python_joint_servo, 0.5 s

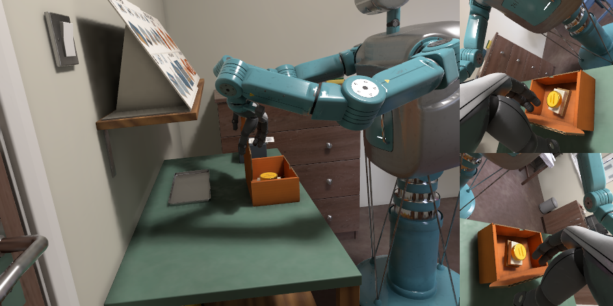R joints 87 10 -53 56 96 -95 -92, 586 -33 945, 21 18 -96, -64 77 0, 59, tips 15 10 124, 21 84 125, 4 84 125. L joints 86 29 -48 57 100 -106 -105, 587 207 945, 21 -18 -96, 64 76 0, 60, tips 15 -9 125, 21 -84 126, 4 -85 125. Torso joints 222. Base. Camera 669 1129 1205, -2 -96 -28, -99 5 -9
right.servo_j([1.527, 0.183, -0.922, 0.971, 1.674, -1.653, -1.604])
right.gripper.move(0.059)
right.move_thumb(0.015, 0.010, 0.124)
right.move_index(0.021, 0.084, 0.125)
right.move_middle(0.004, 0.084, 0.125)
left.servo_j([1.494, 0.509, -0.845, 0.994, 1.751, -1.851, -1.836])
left.gripper.move(0.060)
left.move_thumb(0.015, -0.009, 0.125)
left.move_index(0.021, -0.084, 0.126)
left.move_middle(0.004, -0.085, 0.125)
torso.move(0.222)
base.move(0.000, 0.000, 0.000)

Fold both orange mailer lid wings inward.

right.servo_j([1.473, 0.214, -0.934, 1.069, 1.608, -1.552, -1.361])
right.gripper.move(0.054)
right.move_thumb(0.015, 0.014, 0.124)
right.move_index(0.021, 0.081, 0.125)
right.move_middle(0.004, 0.082, 0.125)
left.servo_j([1.434, 0.541, -0.839, 1.090, 1.711, -1.739, -1.613])
left.gripper.move(0.055)
left.move_thumb(0.015, -0.013, 0.125)
left.move_index(0.021, -0.082, 0.126)
left.move_middle(0.004, -0.083, 0.125)
